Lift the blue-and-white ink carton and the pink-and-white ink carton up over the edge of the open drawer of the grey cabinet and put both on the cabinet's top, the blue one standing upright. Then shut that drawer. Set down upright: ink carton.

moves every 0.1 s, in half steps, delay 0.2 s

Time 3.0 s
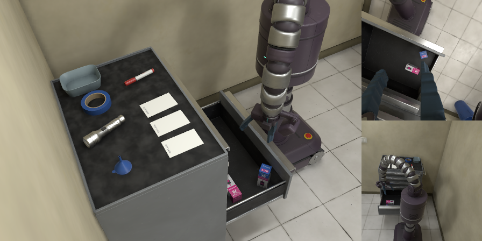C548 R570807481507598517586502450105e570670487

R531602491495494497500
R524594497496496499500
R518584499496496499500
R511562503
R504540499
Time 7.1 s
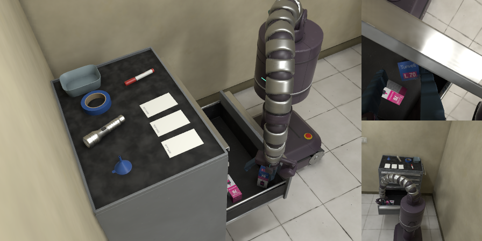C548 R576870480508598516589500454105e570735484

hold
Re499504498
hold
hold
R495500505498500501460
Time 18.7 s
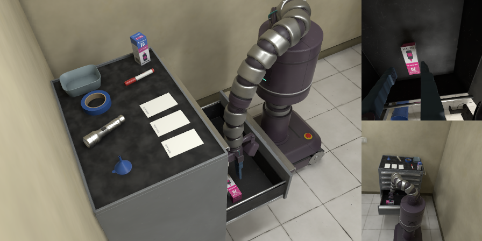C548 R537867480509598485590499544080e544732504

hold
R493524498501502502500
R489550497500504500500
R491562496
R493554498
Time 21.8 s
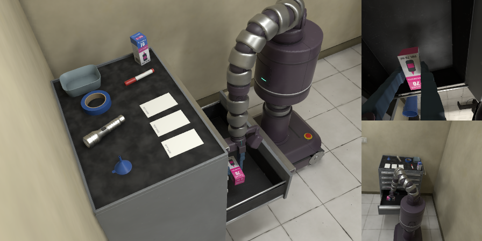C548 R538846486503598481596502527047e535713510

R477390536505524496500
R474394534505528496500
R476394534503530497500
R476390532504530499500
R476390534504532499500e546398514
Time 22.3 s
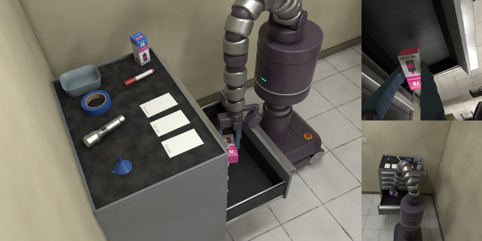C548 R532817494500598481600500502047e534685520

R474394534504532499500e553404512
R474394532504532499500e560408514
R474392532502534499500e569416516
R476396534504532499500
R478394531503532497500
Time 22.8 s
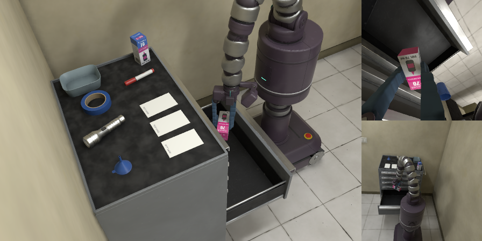C548 R526792502495598482597500474047e547658527

R478394531502534499500
R478396533502534499500
R476394532502534499500e564458515
R476394532502532499500e558466515
R478396531502530499500e546468516
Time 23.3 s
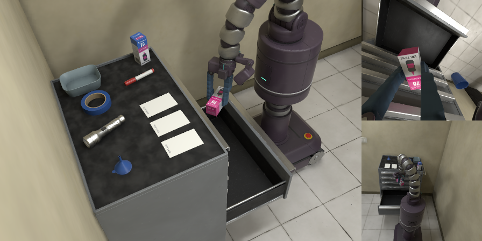C548 R520763509490598484584500445047e565642533

R478394531501530498500e535466519
R469394529501530498500
R457398524499528498500
R447412517500526500500
R440434507500522500500
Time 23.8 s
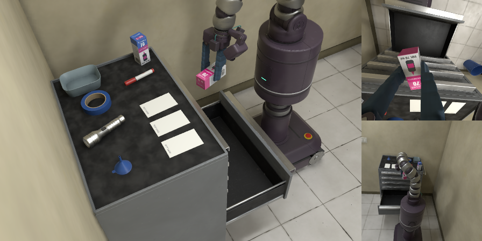C548 R510733517486598489563500423047e573633538

R448458500498514501500
R473480501496506501500
hold
hold
hold
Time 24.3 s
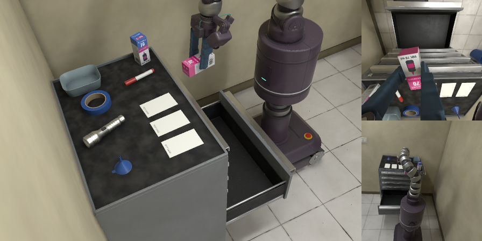C548 R502726517485598490557500418047e567630540

hold
hold
hold
hold
R471496492500502500500
R440494477500506500500
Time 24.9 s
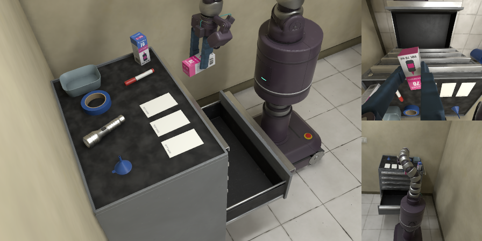C548 R502726517485598490556501417047e567630540

R416494465498508499500
R407492464494508502500
R412494468492508502500
R419494469492508502500
R425494469495508504500
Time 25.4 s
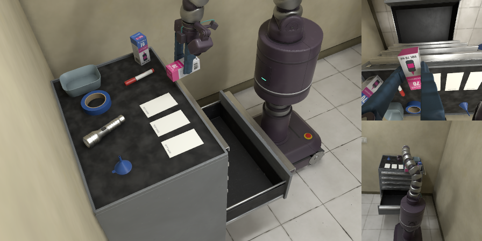C548 R480726508486599494550502413047e543635540

R432498471495506504500
R436500472492506502500
R437504476494506500500e420540512
R440518477496504501500e431544497
R445534480499504502500e441554489
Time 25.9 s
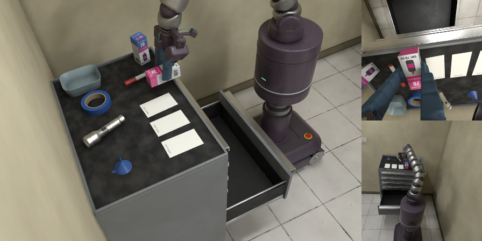C548 R463726502485599493544501410047e519645544

R465538487e464546491
R481532493497502503500
R494524500
R499516502
R502506501
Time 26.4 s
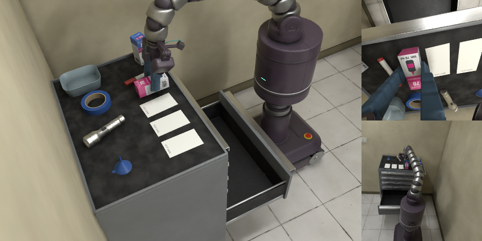C548 R454737499485599493542500409047e510655543

hold
R501502498
hold
R501502498500500500523
hold
hold
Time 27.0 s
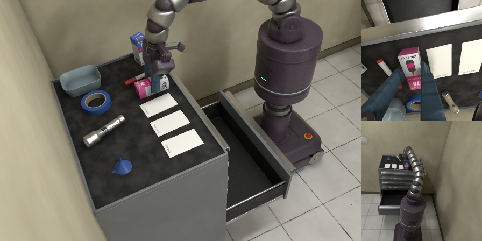C548 R454737499484599493542500409047e510655542

hold
R502494501
R510482497
R519466495
R532444502
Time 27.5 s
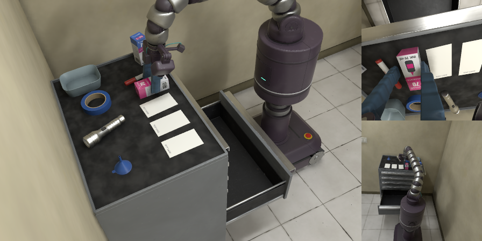C548 R455735498484599493542500409070e511655542

R544426510
R561436510e556444501
R576460504e573452492
R585478499502498499500e586458480
R591494498
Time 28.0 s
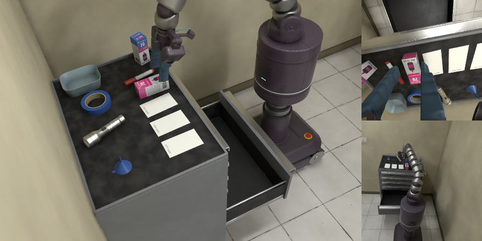C548 R470722499483598492542500409070e526640542

R599506497
R603514498
R606520500506500498500
R608528501507500496500
R606534501509500495500
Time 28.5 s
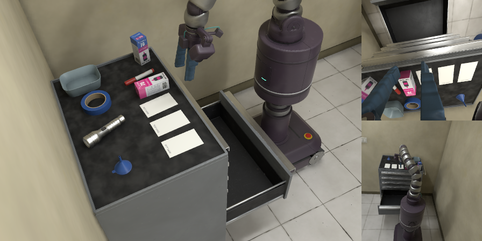C548 R493725499483598491542499409070e555633534

R603542504511500495500
R602548507511500495500e579532470
R596552509511500495500
R593556512513500494500
R593560512511500495500
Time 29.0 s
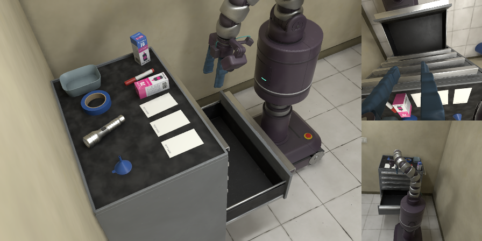C548 R520738499486599498542504409070e579639527

R587566515511500495500e551524484
R578566513510500497500e545524483
R577574514508498500500e553536483
R574574513505498503500
R574574513501500504500
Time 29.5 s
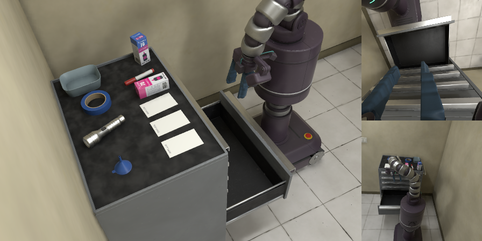C548 R544759502488599506543511410070e595647523

R570576514498500507500
R570578514496500509500
R568574514494500510500
R568572514493498510500
R565566509490498509500e543530492
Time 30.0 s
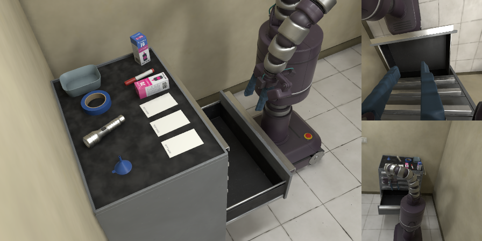C548 R561780505482598503542510410070e610658520

R558564507490500509500e527528484
R550558509492500508500
R545550506493500506500
R538542504493500506500
R541544505491500507500e466532474
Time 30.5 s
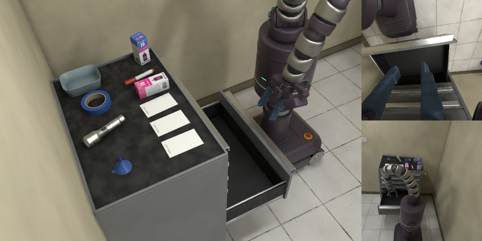C548 R576797507475597496542507410070e613665515

R552560508491500507500e504560470
R545552504e535558476
R523522500496500501500e525528491
Re502504499
R502496499
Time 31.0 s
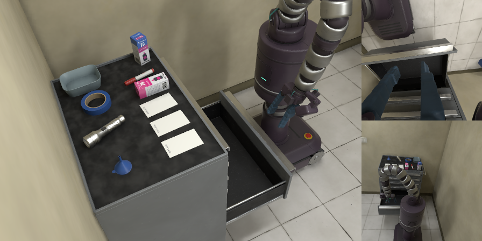C548 R586810508471595491542505409070e615676509

hold
R504502499499500498500
R518524497500500494500
R533550493501500489500
R545568490502500485500
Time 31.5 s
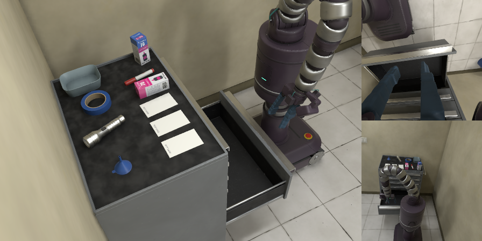C548 R588812507473596491542504409070e613678508

R549578488504500478500
R542580488504500476500
R533584493502500479500
R523584494498500484500
R512584492497500490500
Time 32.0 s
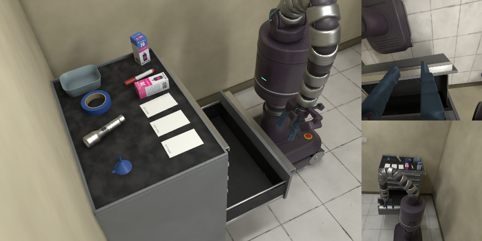C548 R600837505489599497541502409070e604698498

R506568498
R499546498
R498524501e467532507
Re474510509
hold
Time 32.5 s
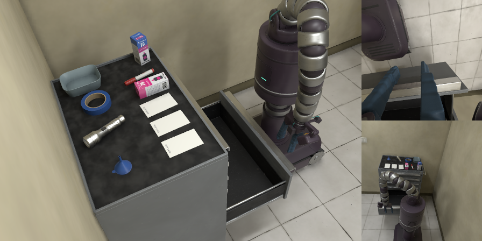C548 R601851504491600497542501409070e597715495

hold
hold
hold
R498496501
hold
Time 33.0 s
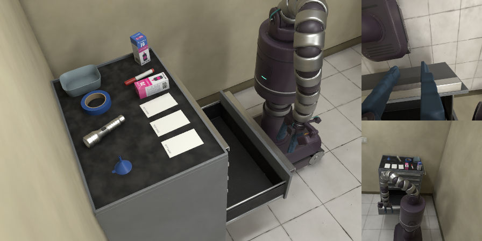C548 R601851504492600496542500409070e595715496

hold
R498496501
R486498494
R470498483
R454498477498500501500
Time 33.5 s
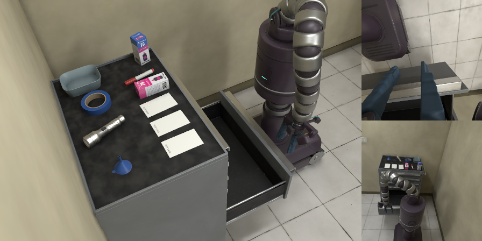C548 R599851503492600496542500409070e594715496

R442498472497500503500
R426498465498500507500
R408498453495498512500
R404498454493496512500
R403496457493498512500
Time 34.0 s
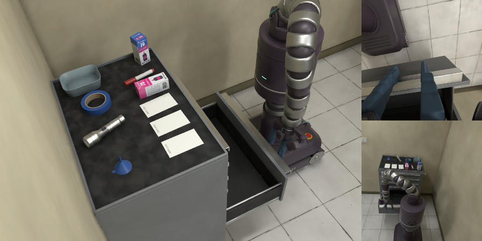C548 R582851494488599494541499409071e585714493

R407496457495498512500
R409496457495498512500
R407496455494498514500
R407494457494498514500
R407494455493498512500
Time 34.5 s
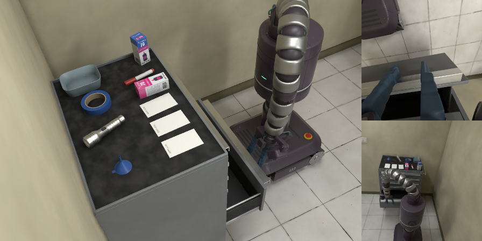C548 R557852483479597490541499409070e575716490

R404496454493498512500
R404496454493498512500
R407496451493498512500
R415496457495498512500
R423494463494498510500
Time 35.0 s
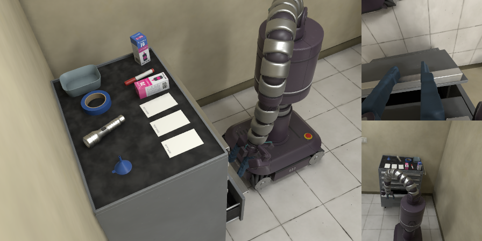C548 R532852471469594485541499409070e562719490

R436494470494498510500
R450496477496498507500
R464496483495500505500
R473496487
R486496494499498502500
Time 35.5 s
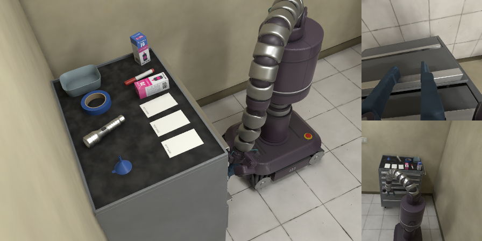C548 R515852464463591482541499409070e553723491

hold
hold
hold
hold
hold
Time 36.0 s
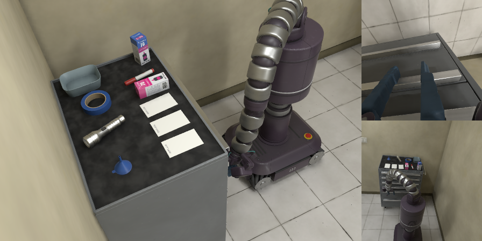C548 R514852463463591482542499409070e553723491

R504498501
hold
hold
hold
R536488519
R572478536
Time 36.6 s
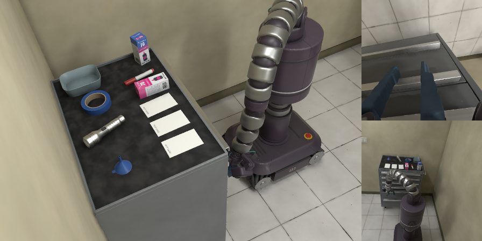C548 R515853463463591482542499409070e553723491

R585466545
R581460546
R573458540
R557468534
R533480522
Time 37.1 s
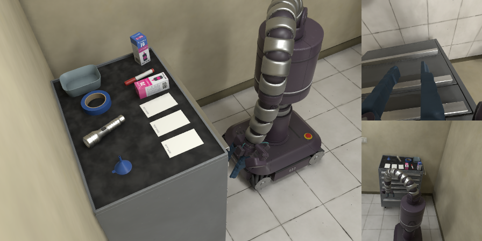C548 R534845471463591480543498410070e572714491

R511490509
Re491498498
hold
hold
hold
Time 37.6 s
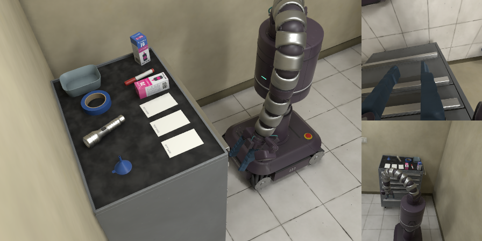C548 R539842475463591482542499409070e575711491

hold
hold
hold
hold
hold
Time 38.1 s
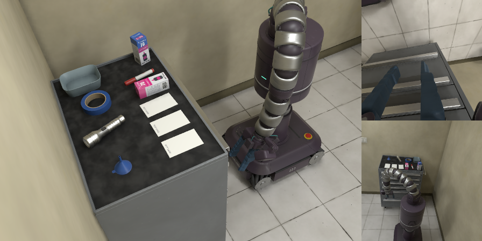C548 R539842475463591482542499409070e575711491

hold
hold
hold
hold
hold
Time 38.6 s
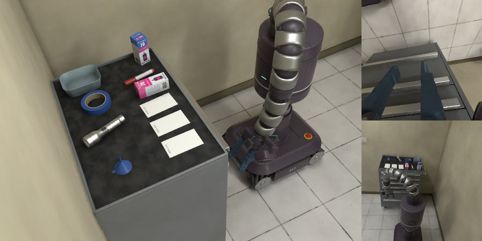C548 R539842475463591482542499409070e575711491

done
